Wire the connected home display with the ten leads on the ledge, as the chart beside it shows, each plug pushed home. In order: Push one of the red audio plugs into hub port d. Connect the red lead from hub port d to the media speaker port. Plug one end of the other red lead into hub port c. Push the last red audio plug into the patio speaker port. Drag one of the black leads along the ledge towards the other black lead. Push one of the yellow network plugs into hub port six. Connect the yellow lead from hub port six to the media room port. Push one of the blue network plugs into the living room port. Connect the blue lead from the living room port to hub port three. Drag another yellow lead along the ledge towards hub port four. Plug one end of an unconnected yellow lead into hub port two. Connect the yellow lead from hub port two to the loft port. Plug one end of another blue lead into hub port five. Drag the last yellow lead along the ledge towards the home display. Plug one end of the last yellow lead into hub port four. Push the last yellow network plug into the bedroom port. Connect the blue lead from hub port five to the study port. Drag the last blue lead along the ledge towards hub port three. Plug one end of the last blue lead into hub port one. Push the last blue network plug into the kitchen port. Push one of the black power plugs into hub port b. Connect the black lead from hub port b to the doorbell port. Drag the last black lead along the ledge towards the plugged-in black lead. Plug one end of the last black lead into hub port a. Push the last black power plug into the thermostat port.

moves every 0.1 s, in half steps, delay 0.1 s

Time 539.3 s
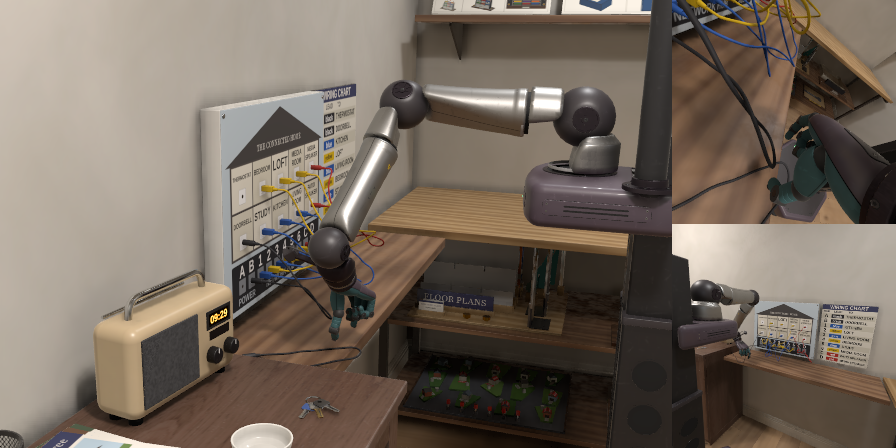C514 R505644622495600503549500587043t515507618i515586619m506544574r490540566l479539560e535531644

R492462497
R496476498
hold
hold
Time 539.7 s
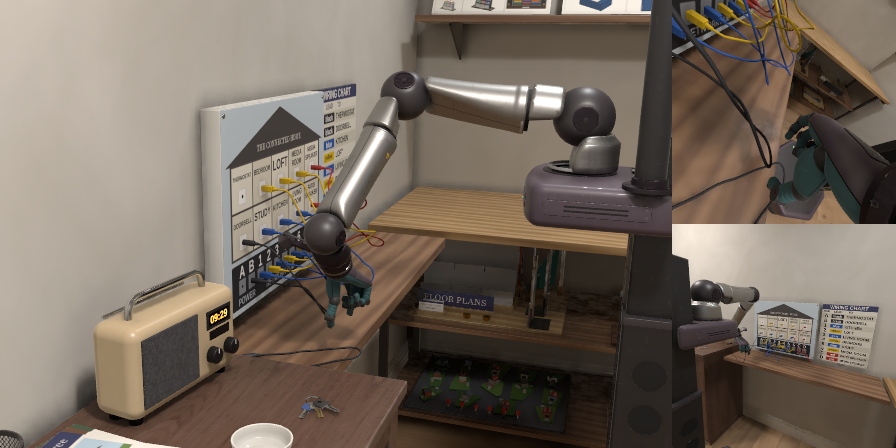C514 R504639621496600503549500587043t515507618i515586619m506544574r490540566l479539560e536528644

hold
R498498489500498500500t500503497i500496493
R490498477501496501500t501513488i501488488
R477498459503490503500i501489490
R463498450504482507500t501510492i501490495
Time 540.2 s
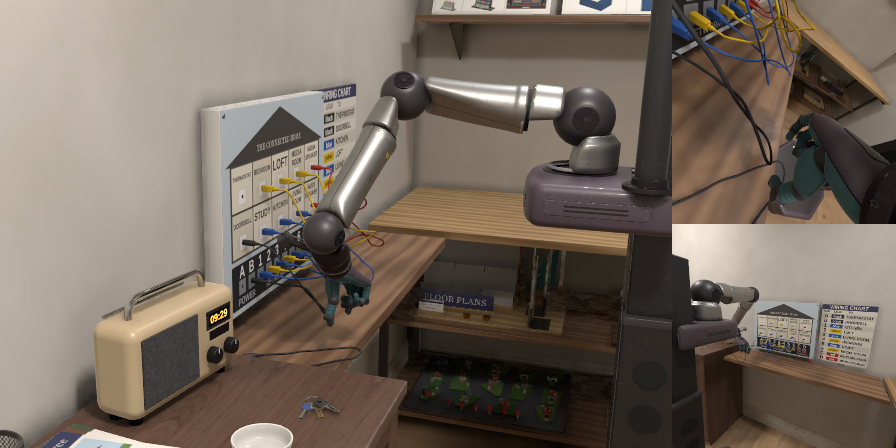C514 R503639619495600503548500588030t516516611i516577610m506544574r490540566l479539560e535529641

R450498450504472510500t501506498i501494499
R444498456505464514500t501508500i501495500
R443498465503460516500t501501500i501495500
R442498474505458517500t500500499
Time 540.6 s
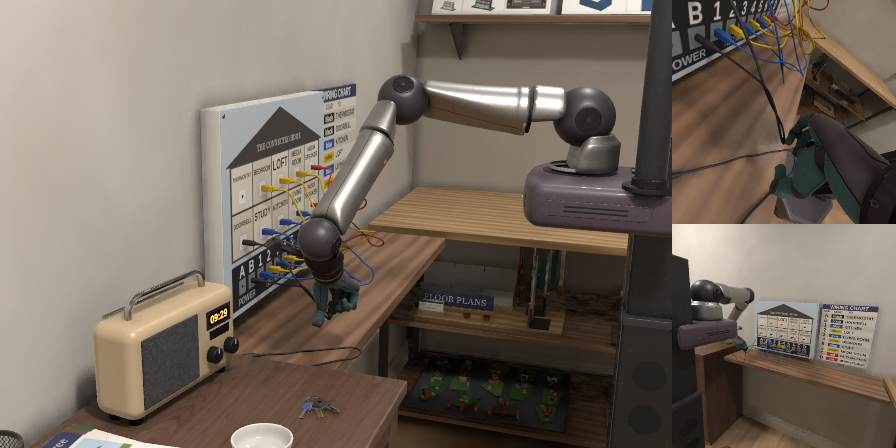C514 R494639611489599504533499594017t517525607i517569608m506544574r490540566l479539560e533530632

R444498483502458517500t500501500
R447498486502458517500t500503500
R448498490502458517500t500500499i500498499
R449500494500458518500t500502498i500495498m500500498r500501499l500500498
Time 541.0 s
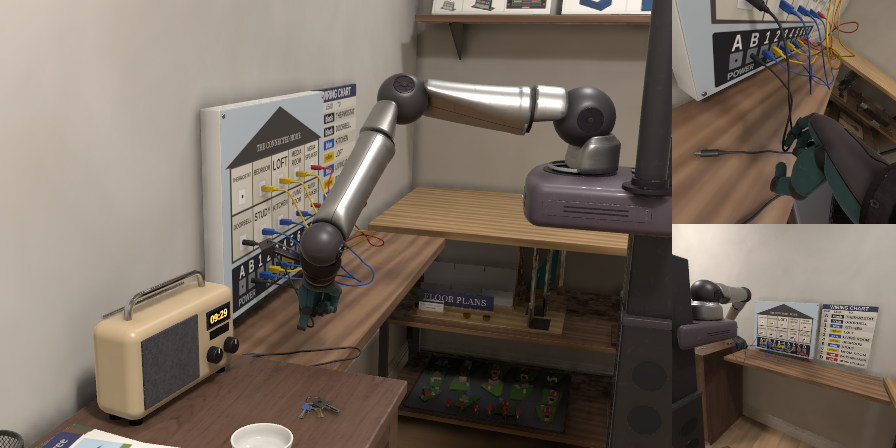C514 R483639608479598502510500600014t517526607i518566608m506544574r490540566l479539560e533528629

R449502500498458518500t500501500i499500500m500499500r500501500l501500500
R452502503498460518500i500502501l501500500
R456502505498462515500m500500501r500500501l500500501
R461504505496466514500
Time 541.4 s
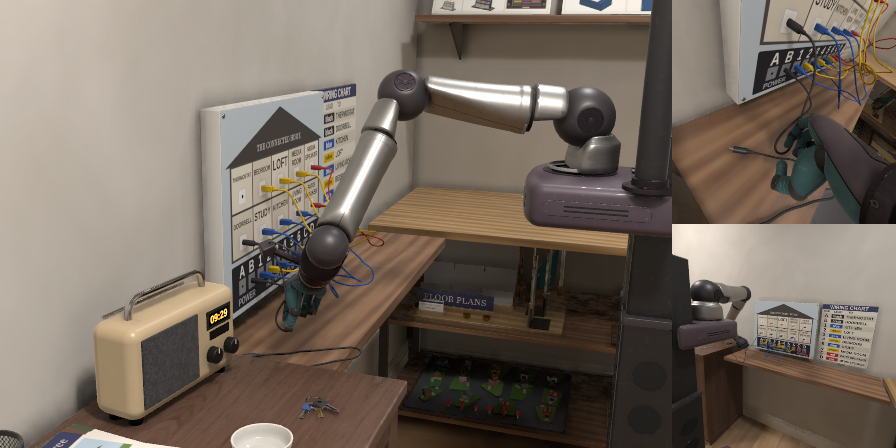C514 R473640607469595495483500599012t517527606i518566608m506543574r490541566l479539559e533527630

R468504507497470511500e502500520
R473504508498476510500e502504520
R481504509497482508500
R487502506497486505500
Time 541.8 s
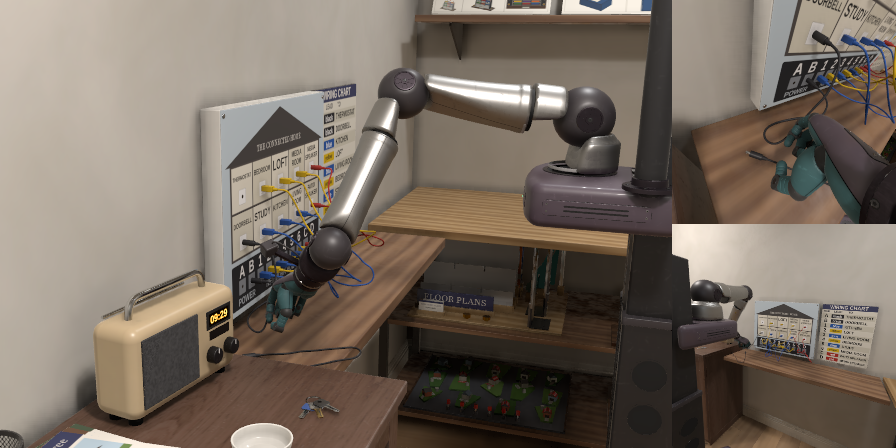C514 R468640608465593489469500595013t517527606i518566608m506544574r490540566l479539560e534527633

R494502502498492504500
hold
R501498501
hold
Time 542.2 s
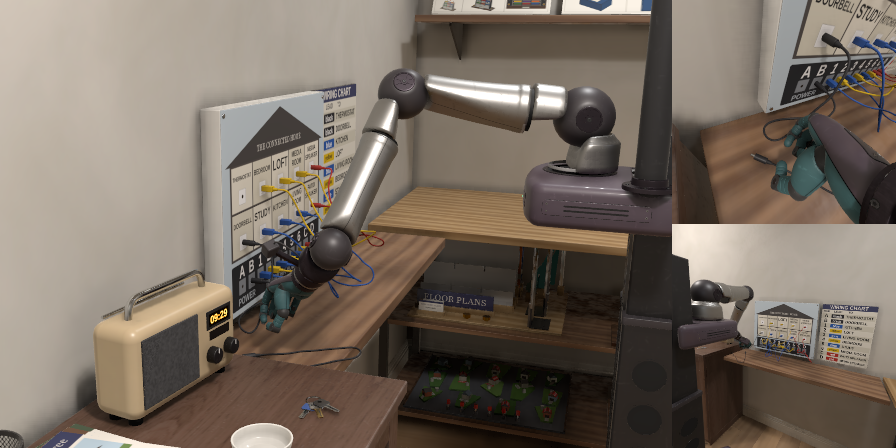C514 R467641608464592486465500594013t517527606i518566608m506544574r490540566l479539560e534527633

hold
hold
R504488496
R506474489
R511454479500498500500
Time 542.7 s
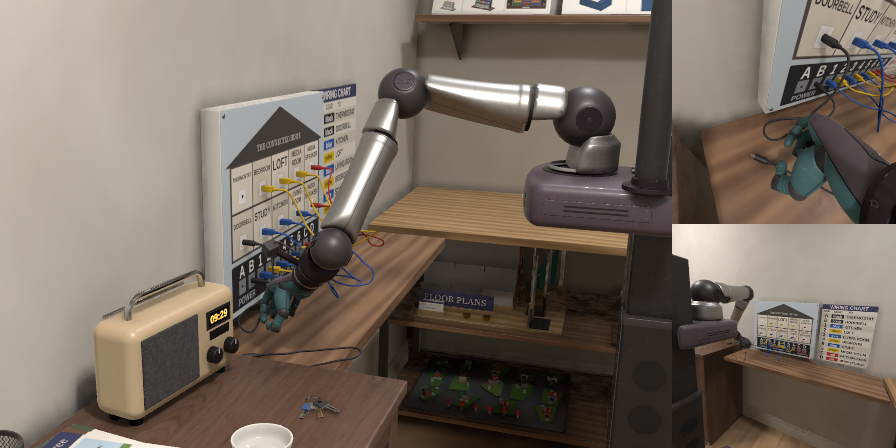C514 R467639608464592487465500594013t517527606i518566608m506544574r490540566l479539560e534526633

R517440468500494497500i500499500
R530428449503488492500t500503499i500497499m500500499r500500499l500500499
R543430435506480486500t501503500i500497500m500500501r499500500l501500500
R558462427508472482500t500502499i500498499m500500499r500500499
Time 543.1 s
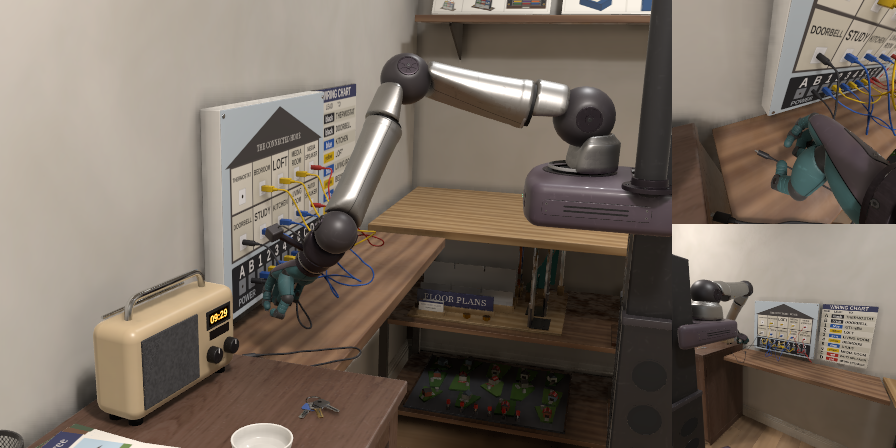C514 R471629600468594486460500591010t517529606i518564608m506544574r490540566l479539559e535517632

R565504429510468481500t500502500i500499500m500500501r500500501
R560542450509474484500t500501500i500498499m500500499r500500499
R546558467508480488500t500501501i500499501m500500501r500500501
R533560486506486492500t500501500i500498500m500501500r500500499l500500499
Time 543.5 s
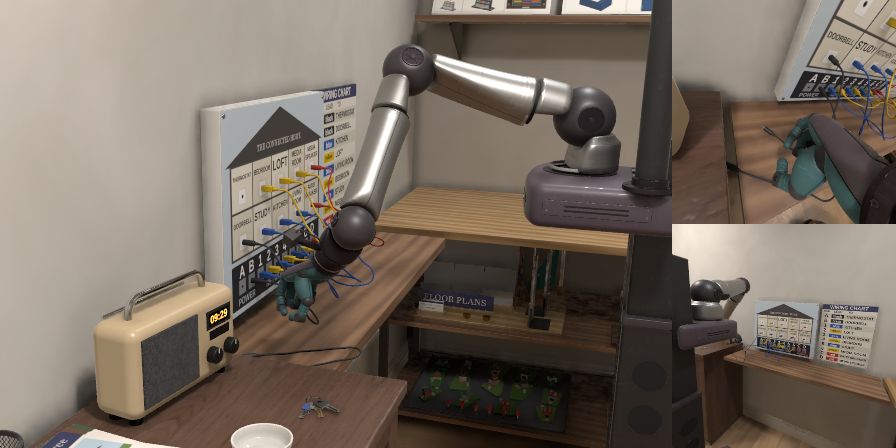C514 R480633590479597487446500584007t517531606i518563607m506543574r490540566l479539560e535517627

R526554493503490495500t500499500i500500501m500500501r500500501l499500500
R519542497502494496500t501500500
R513530499t500500501
R508518500l501500500
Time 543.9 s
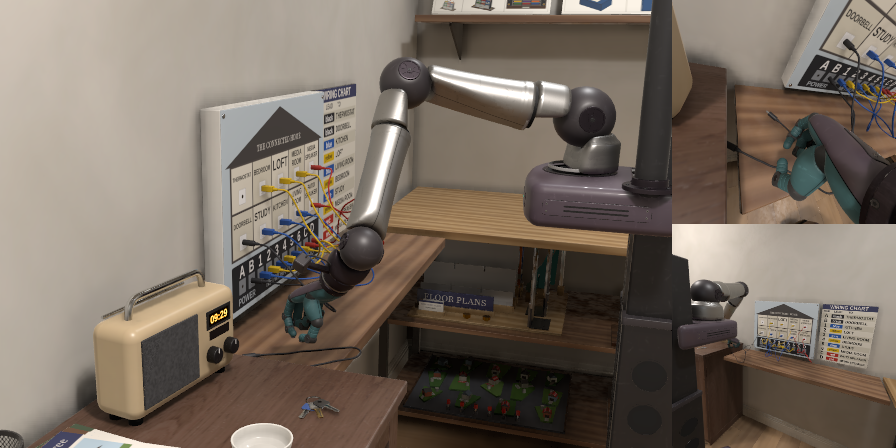C514 R484641589483598488442500581007t518531606i518563608m506543574r490540567l478539560e534522625

Ri500500499r500500499
Rt500500499
hold
hold
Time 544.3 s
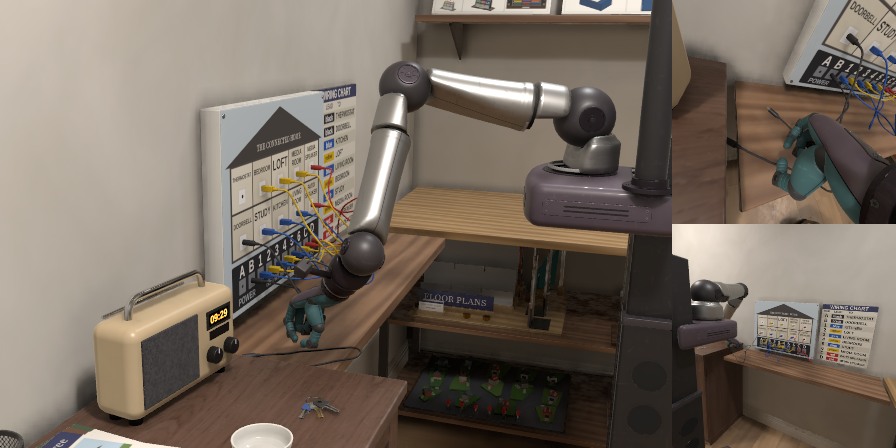C514 R484642589483598488442500581007t517531606i518563607m506543574r490540566l479539559e534523624

hold
hold
hold
hold
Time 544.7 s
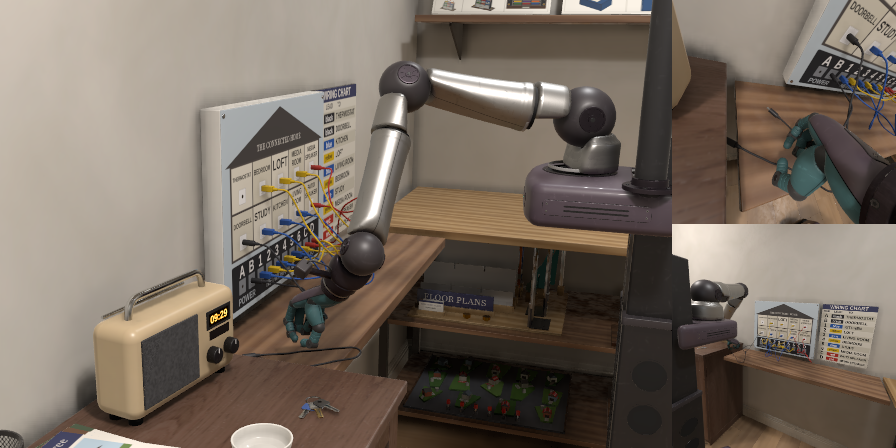C514 R484642589483598488442500581007t517531606i518563607m506543574r490540566l479539559e534523624

hold
hold
hold
hold
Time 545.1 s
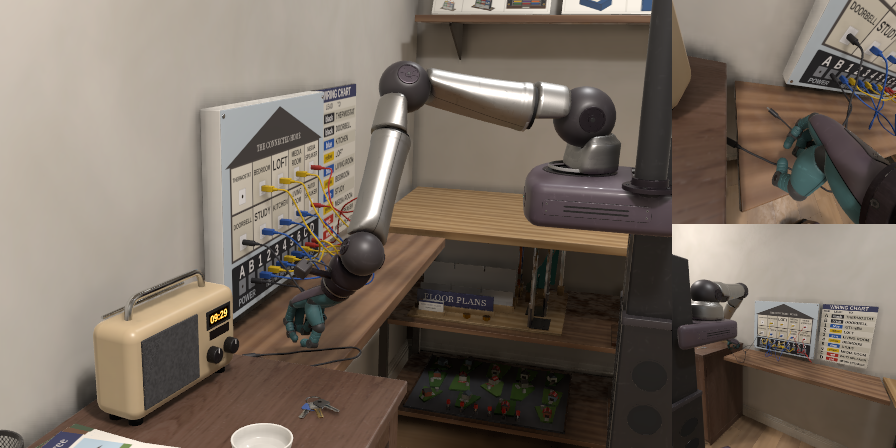C514 R484642589483598488442500581007t517531606i518563607m506543574r490540566l479539559e534523624

hold
R495514497
R486530491500498500500
R480550486
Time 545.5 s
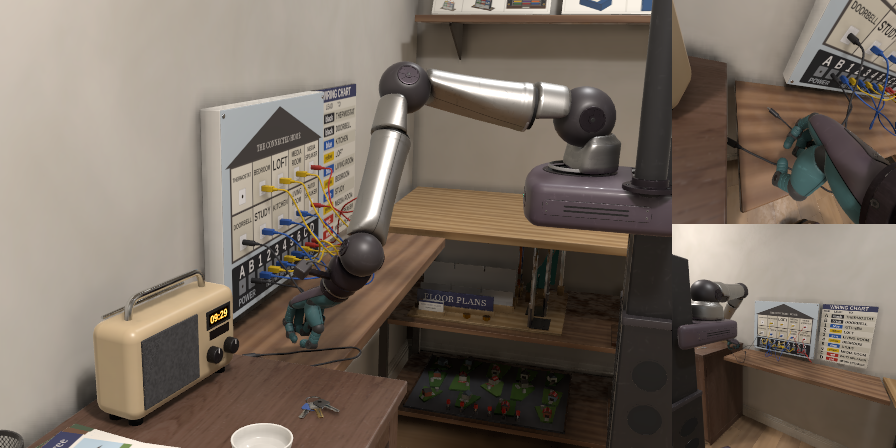C514 R483644588483598487442500581007t517531606i518563607m506543574r490540566l479539559e533525623

R477558486
R482556489
R489548494
R497534497
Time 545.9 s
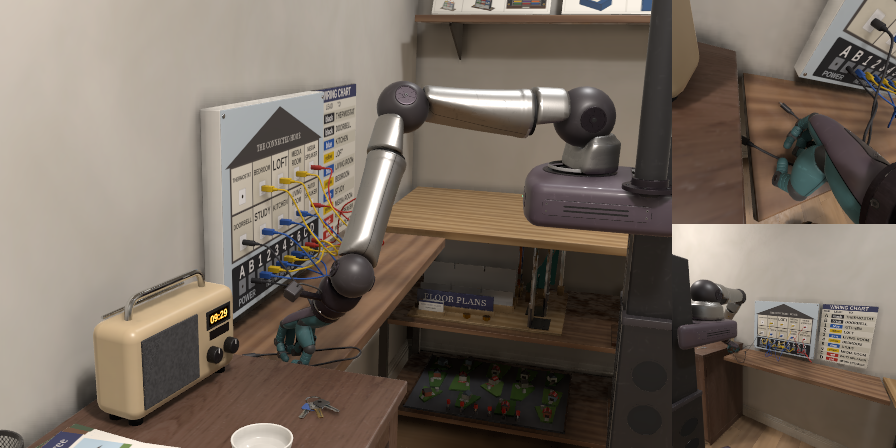C514 R479654586484598487441500581007t517531606i518563607m506543574r490540566l479539559e533534620

R501524501
R501514501
R501508501
R503504500
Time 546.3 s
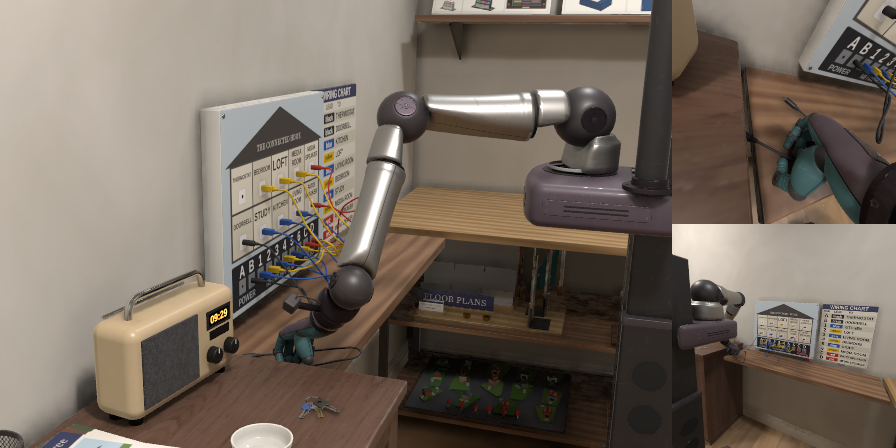C514 R479657586483598488441500581007t517531606i518563607m506543574r490540566l479539559e533537619

R503502500
hold
Rt500500501
Ri500500501
hold
Rt500504500i500495500
hold
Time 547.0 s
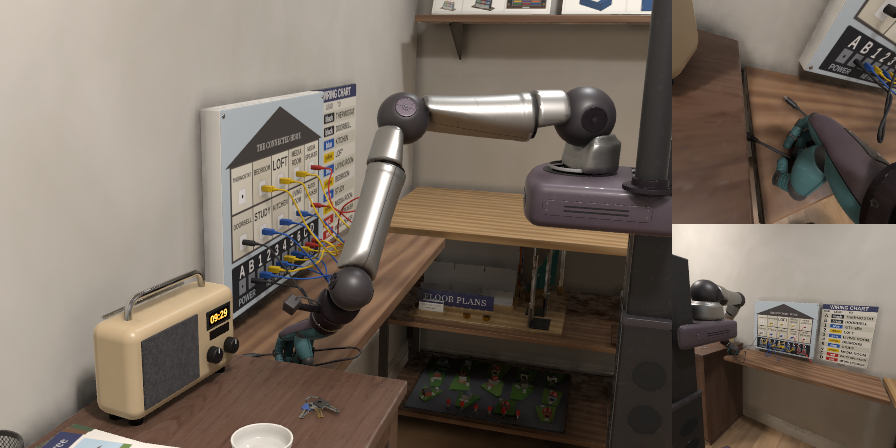C514 R479657586483598487441500581004t518533606i518561608m506543574r490540566l479539559e533537619

Rt500504500i501495500
R503502500i501495500
hold
Rt500497500i500495500
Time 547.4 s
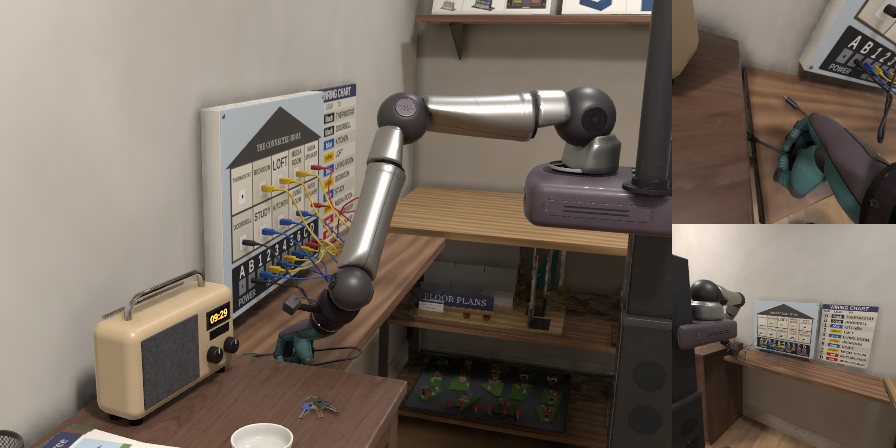C514 R479657586483598487441500581000t518536606i519555608m506543574r490540566l479539559e533538619

R503502503i500496500
Ri500496500
Ri501496500
R504502499i501496500
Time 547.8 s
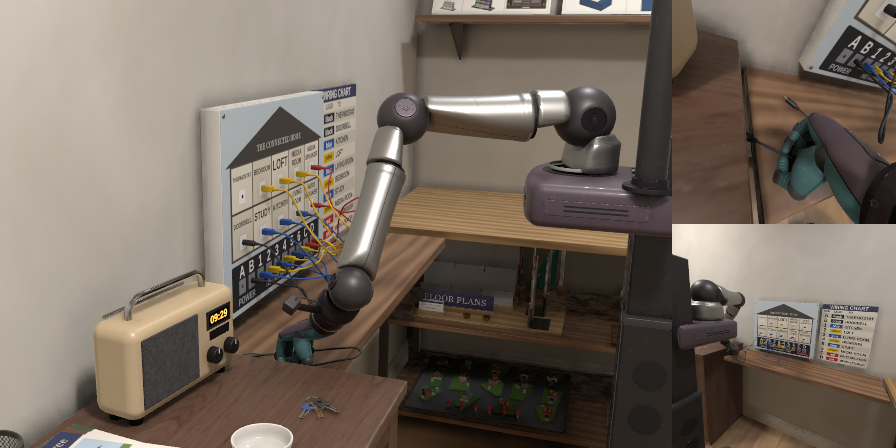C514 R479657586483598488441500581000t518534606i519551607m506543574r490540566l479539559e533538619

R504504499i500500501
Rt500503500i500498499m500500499l500500499
Rt500506498i500496497m500500497r500500497l500500498
R503502500t500508497i501494496l501500497
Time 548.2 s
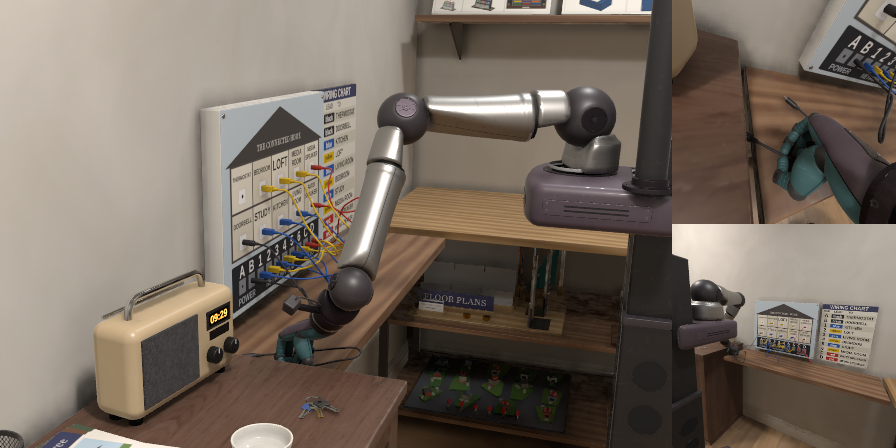C514 R479658586483598487441500581000t518535605i519550607m506543573r490540565l479539559e533538619

Rm500500497r500500497
Rm500500497r500500497l501500497
Ri501494497m500500497r500500497
Rm500500497r500500497l500500498
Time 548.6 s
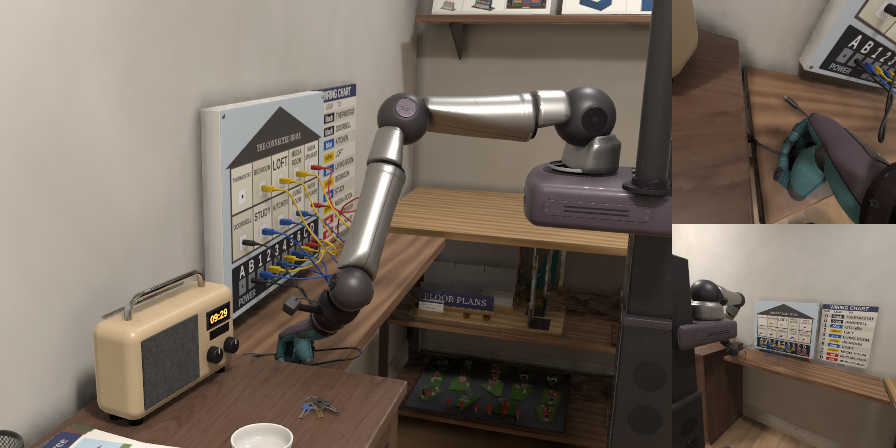C514 R479658586483598487441500581000t518536605i520550607m506543569r490540561l479539555e533538619

Rt500506498m500500497r500500497l500500498
Rt500507498m500500497l500500498
Ri500494497m500500497r500501498l500501498
R505498506m500500497
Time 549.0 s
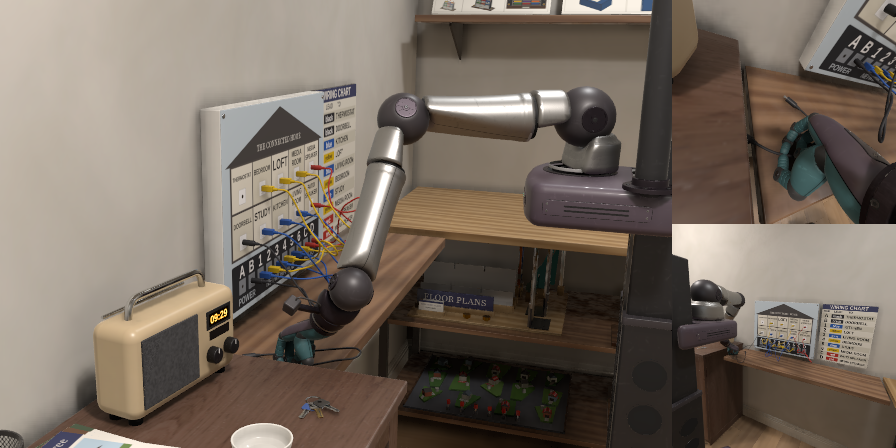C514 R479658586483598487441500581000t518536605i521549607m506544566r491540558l479539553e533538619

R508496512m500501498r499501498
R512492519i499493496m500501498r499501499l500501499
R514490528m500501499
R516490536500498500500t500507497r500501499l500501499
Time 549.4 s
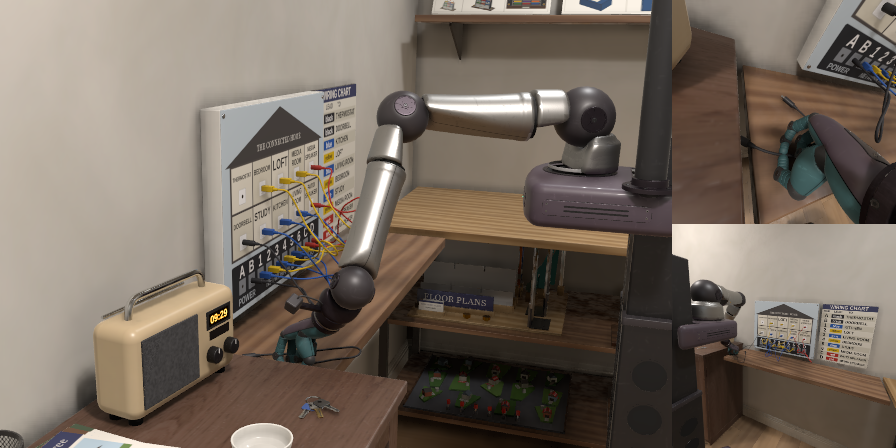C514 R481657588483598487441500581000t518536606i520549608m506545563r490541557l478541551e533536620

R517492544t500505498i500495497r500501499
R517496546501496501500t500503499i501496498r500501500
R517498549i501496498m500500502l500500501
R517500546r500500502
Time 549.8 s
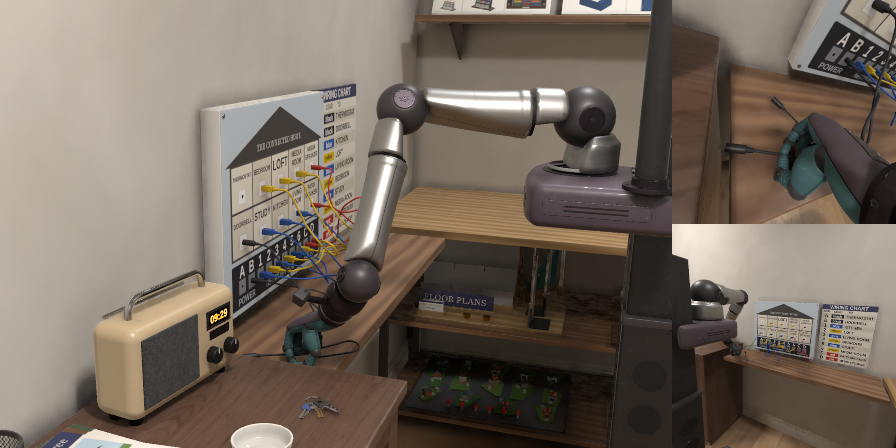C514 R483656596483598488440500580000t518536606i521550608m506545563r490542557l478541551e533533625

R514502543500498500500l501500502
R513504536m500500501
R511504528
hold
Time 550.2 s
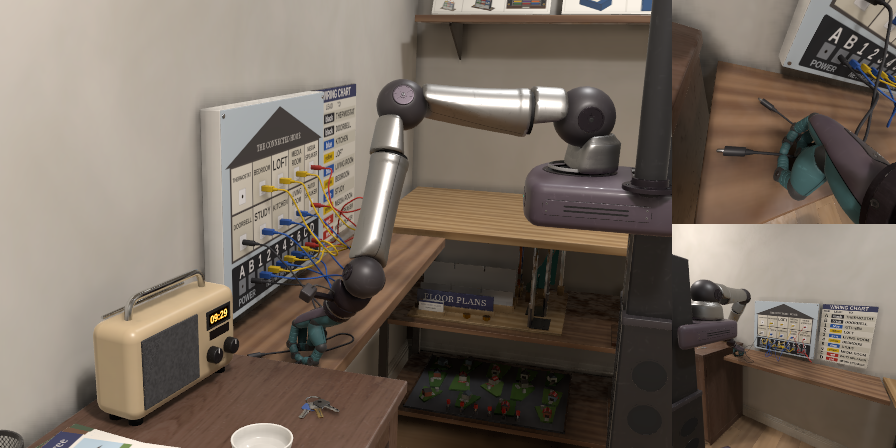C514 R485657602483598488439500579000t518536606i520550608m506545565r490542558l479541553e533532629

R505500509
Rm500499501
hold
hold
Rt500503499i500498498m500500501r500500501l501499501
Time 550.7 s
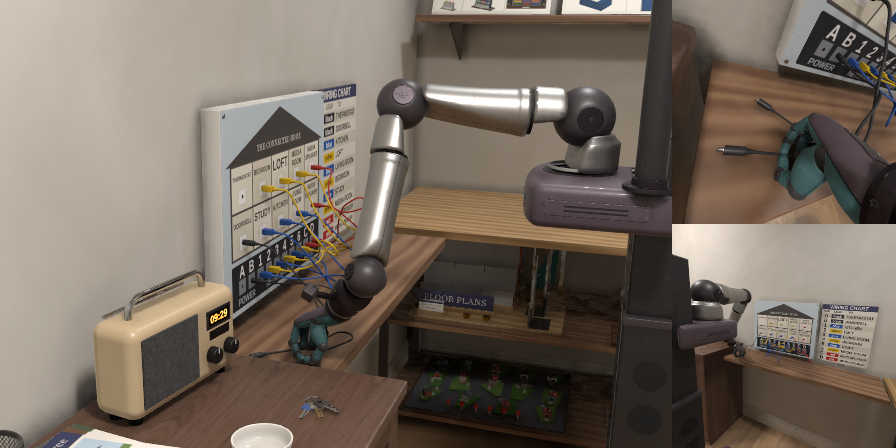C514 R486657603483598488439500579000t518536606i520550608m506544566r490542558l479541553e533532629

R501500501500498500500t500500499i499504499m500500504r500500502l500500502
R501490499499496501500t499497500i498511500m500500506r500500504l501498505
R500476497497492503500t500498500i498509500m500500506r500500504l500499504
R496464493496486504500t500494501i498510500m500500505r500500502l500500503
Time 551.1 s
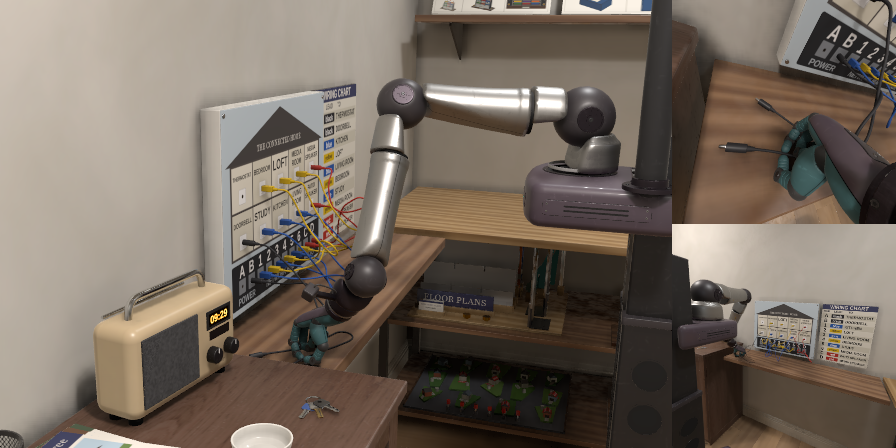C514 R486656602483598487437500578002t518534606i519558608m506544572r490542562l479540557e533530630

R492458488494478508500i499507500m500500502r500500502l500500502
R490458482491470511500i499504500m500500501
R487460479487464512500t500498500i500502500
R489464478485462510500i500501500r500499501l500499501
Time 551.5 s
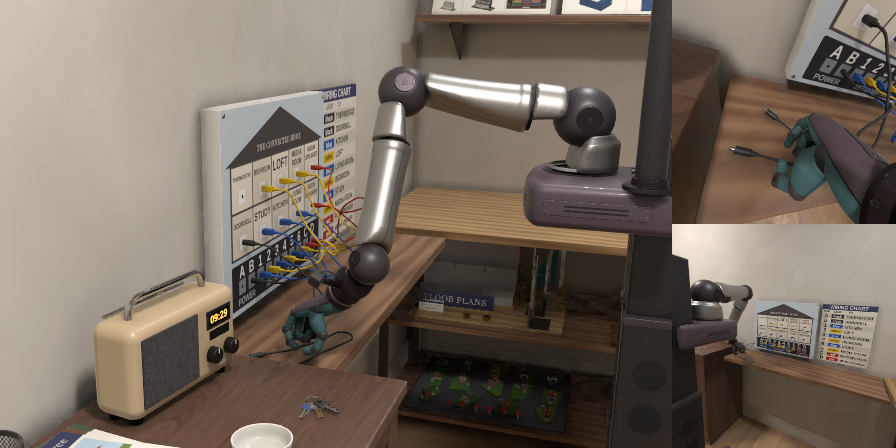C514 R483649599481596480426499568010t518529606i518565608m507544574r490542564l479540559e534524633

R488470481487464509500t500498500
R491476484488470508500r500499501
R491482487490476506500i500501500r500499501
R494486490491482505500
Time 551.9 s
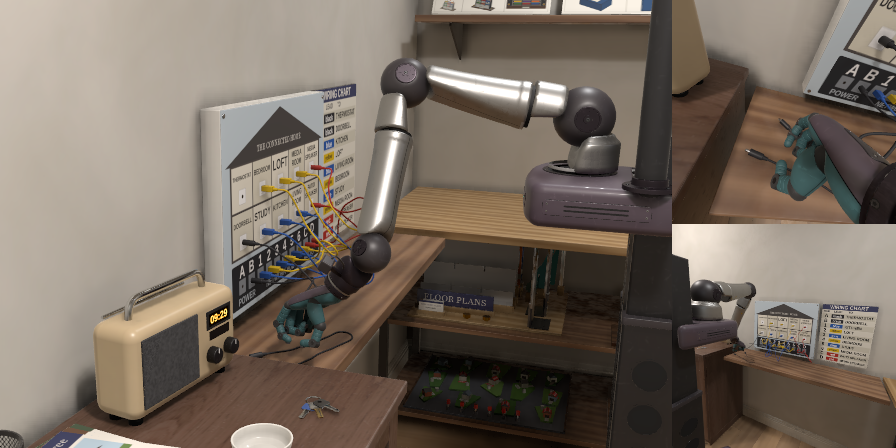C514 R481645596481593470415500553012t518528606i518566608m507544574r490541565l479539560e535522639

R498490494493486504500
R500492497
R501496499499496501500
hold
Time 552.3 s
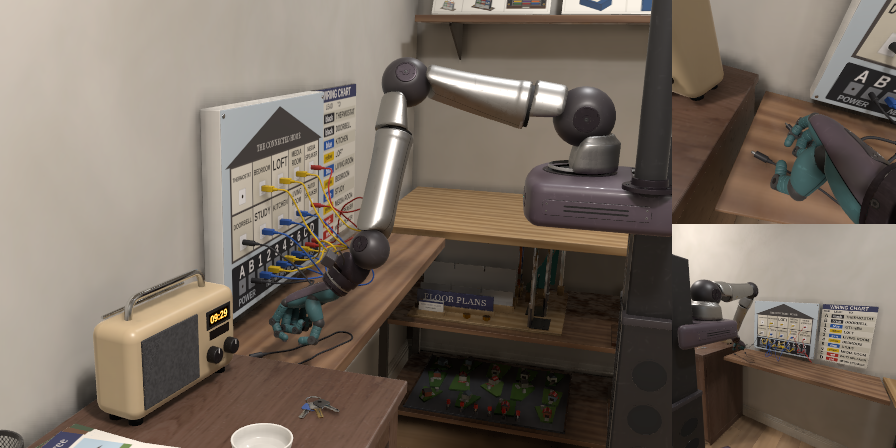C514 R481644595481592466412500548012t518528606i518566608m507544574r490540566l479539560e536522642

hold
hold
R496508490500506500500
R490520480499510501500
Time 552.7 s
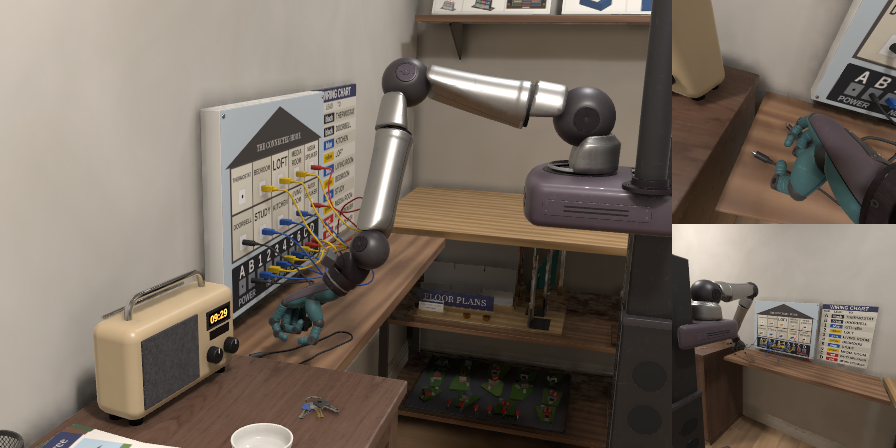C514 R480645594481592466413500549012t518528606i518566608m507544574r490540566l479539560e536522641

R486538469497512500500
R485550468499512501500
R489550478500510500500
R494544487
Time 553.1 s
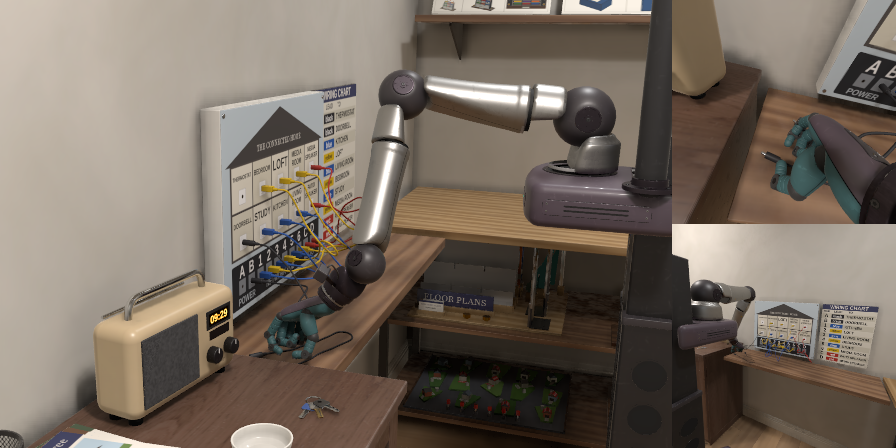C514 R477652590479592467416500554012t518528606i518566608m507544574r490540566l479539560e534530635

R499532496e495536494
R501522499
R503514500
R500508500
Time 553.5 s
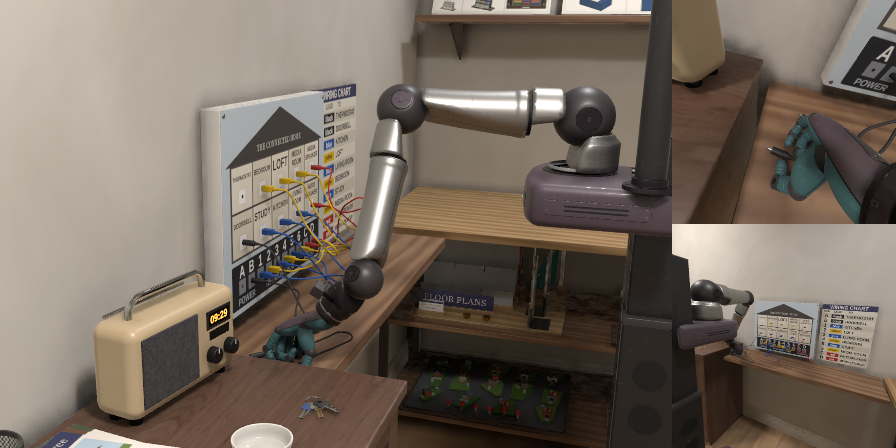C514 R477656589479592467416500555012t518528606i518566608m507544574r490540566l479539560e533535634

hold
hold
hold
hold
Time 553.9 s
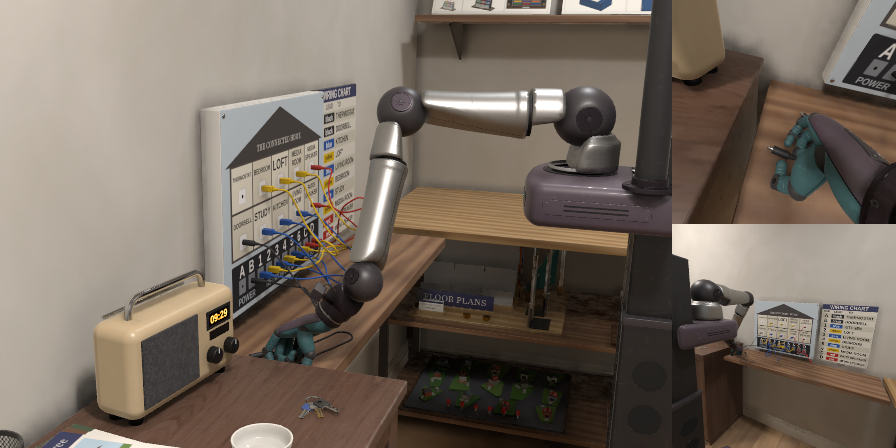C514 R477657589479592467416500555012t518528606i518566608m507544574r490540566l479539560e533536634

hold
R503502500
Rt499500500
hold
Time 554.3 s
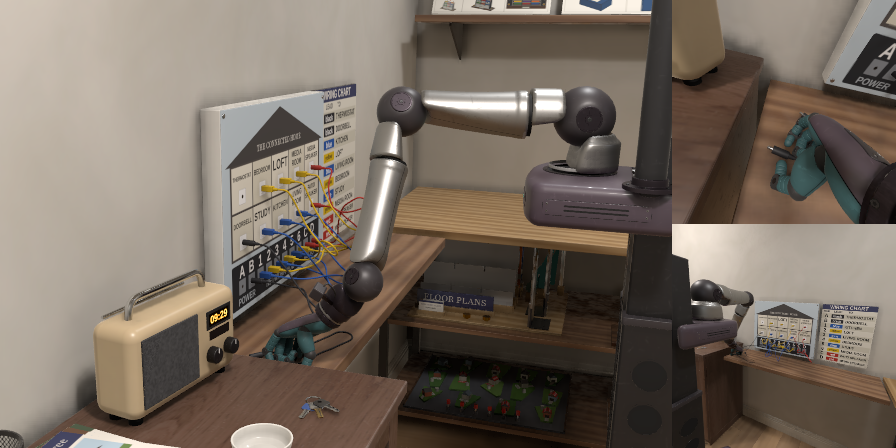C514 R477657589479592467416500555012t518528606i518566608m507544574r490540566l479539560e533536634

hold
Rt499500501
Rt500503501i500497501
Rt500505500i500495500
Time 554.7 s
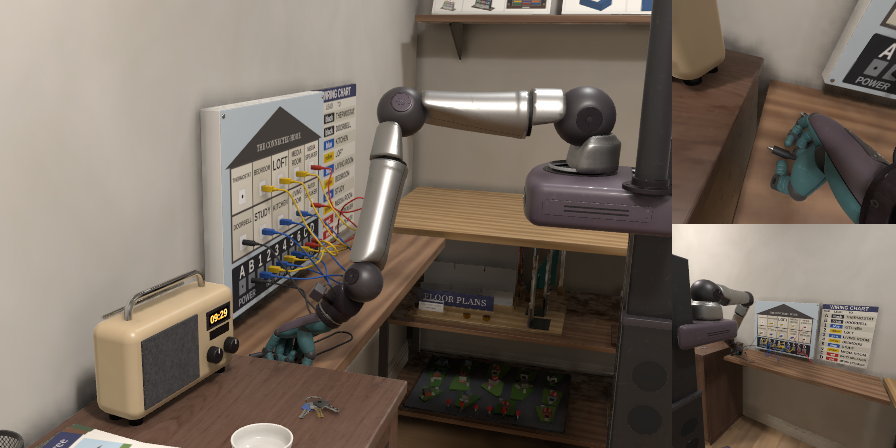C514 R477657589479592467416500555012t518528606i518566608m507544574r490540566l479539560e533536634

hold
Ri501495500
Ri501495500
R504500502t499501500
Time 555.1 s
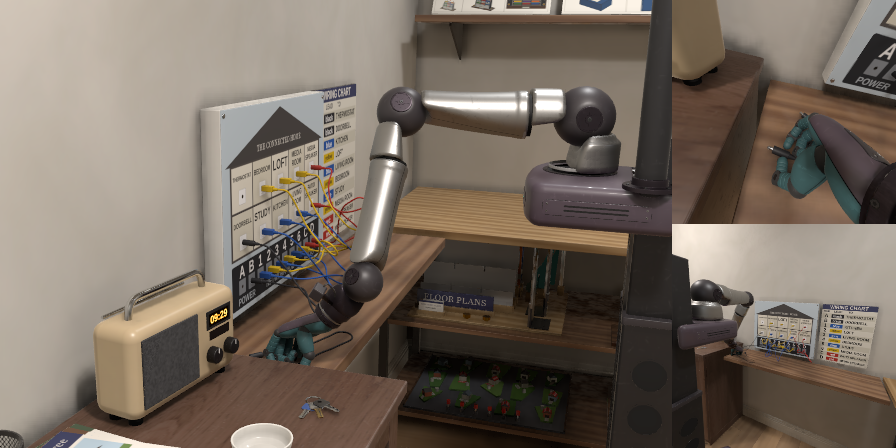C514 R477657589478592467416500555004t518533606i519560608m507544574r490540566l479539560e533536634

Rt499502500i500495500
Rt500503500i499500500
Rt500500499i500499499
R501502501t501502498i501497498m500500498r500500498l500501498
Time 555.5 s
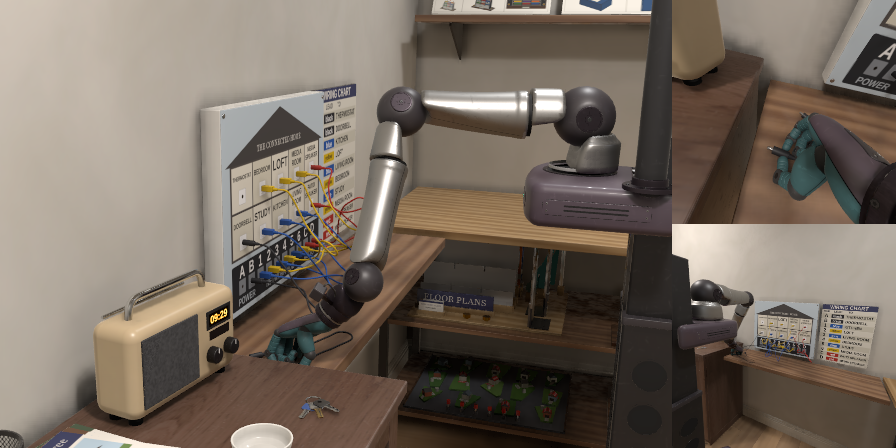C514 R477657589478592467416500555002t518534606i518558607m507544574r490540566l479539560e533536634

R501502501t500504498i501494497m500500497r500500497l501500497
Rt500504499i500496498m500500497r500500497l501501497
Rm500500497r500500497l501501497
Ri501496499m500500497r500500497
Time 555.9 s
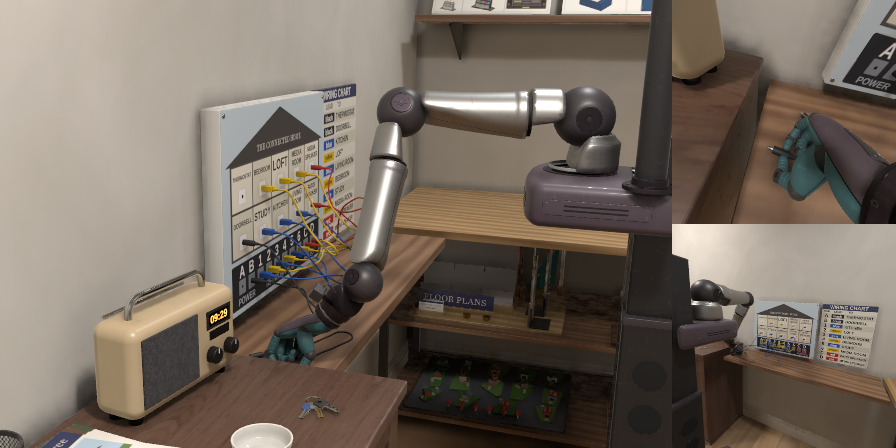C514 R477657589478592467416500555001t518535605i519557607m507544570r490540562l479540556e533536634

Rt500505498i501495498m500500497r500500497l500500498
Ri501494498m500500497r500500497l500500498
hold
Rm500500497r500501497l500501498
hold
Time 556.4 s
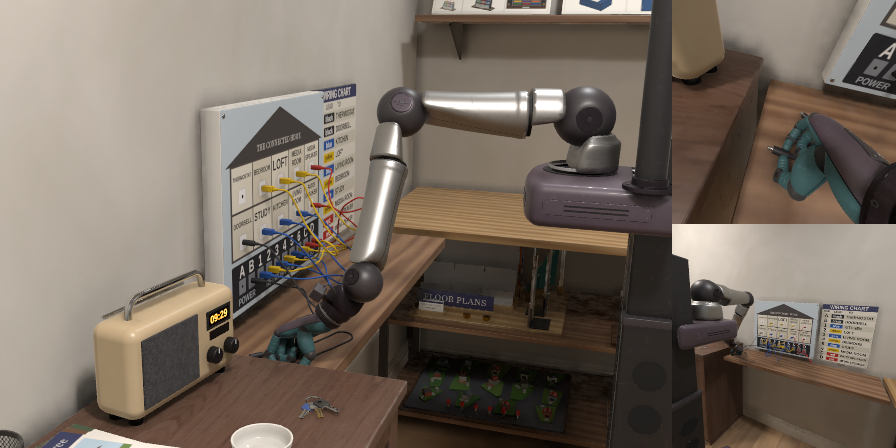C514 R477657589478592467416500555000t518535605i519557607m507544567r490540559l479540553e533536634

Rm500500497l500501498
hold
R503496500t501509496i502491496m500501499r499502500
R503490500t501515492i503485491
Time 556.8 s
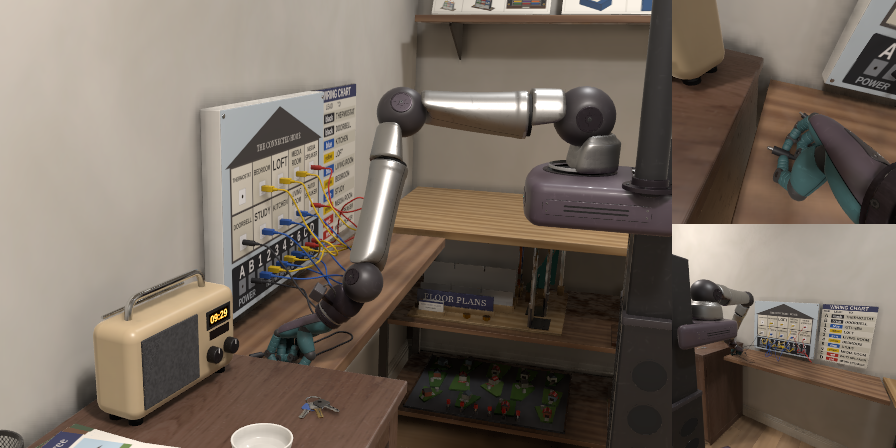C514 R477657589478592467416500555000t518535605i519557607m507544564r490541557l478541551e533536634

R501480501500504500500t502519489i504482488
R500468503500508500500t502516491i503485490m500501499r500501499
R498458504500514500500t501512494i502488494m500501498r500501498l500501499
R494454505501520501500t501509496i502491496
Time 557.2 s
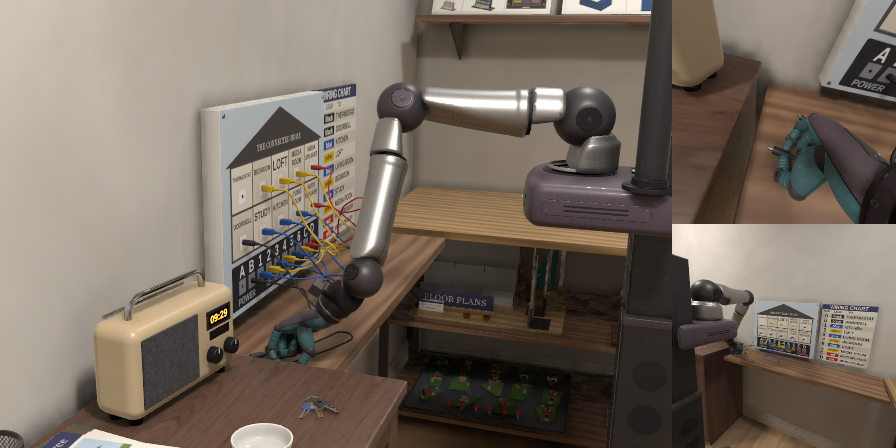C514 R476652589477592468419500559001t518535606i519556608m507546562r490543556l478542551e533532633

R491454508501526501500
R488456511501534501500
R487458512501540501500
R482460513503546503500
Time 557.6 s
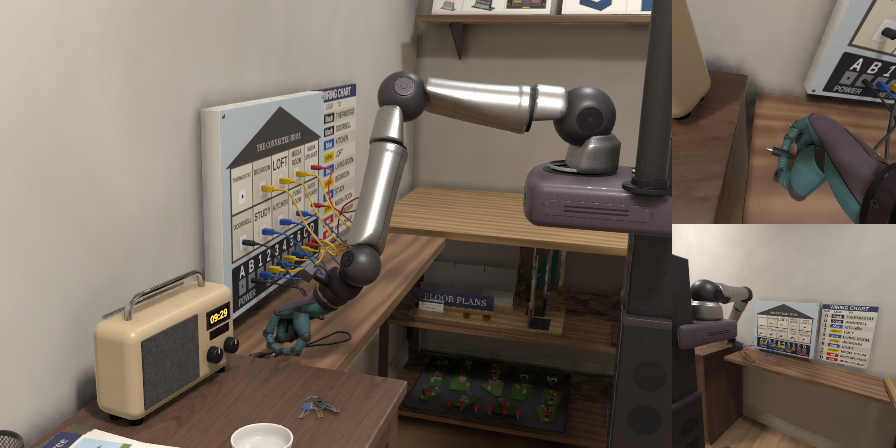C514 R474646591471592473430499572001t518535606i520556608m507546562r490543555l478542550e533527631

R481464517503548503500
R479468519504550502500t502510495i501490494m500500501
R477470523504550502500t501509496i500491495
R476472524503550500500
